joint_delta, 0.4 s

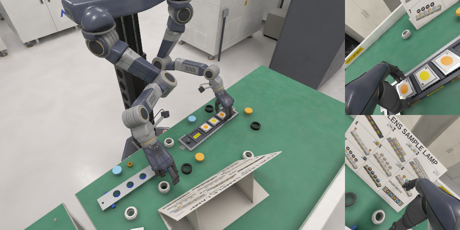R joints -32 53 76 96 -24 -82 -53, 540 -297 174, 0 0 -100, 100 0 0, 96, tips 15 -12 123, 23 106 124, 6 106 125, -10 41 66, -21 39 59. L joints 66 -18 -51 106 -1 -59 -21, 421 197 29, 0 0 -100, -100 1 0, 45, tips 16 -18 124, 24 -78 125, 6 -78 125, -10 -42 56, -22 -42 51. Torso joints 659. Base. Camera 891 -544 906, -53 45 -72, 67 75 -3

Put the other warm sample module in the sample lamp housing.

Rt500500500i499500500m499500500r500500500l501500501 L500500500498500500500501t500502500i500498500m500498500r500500500l500500500 B500500500
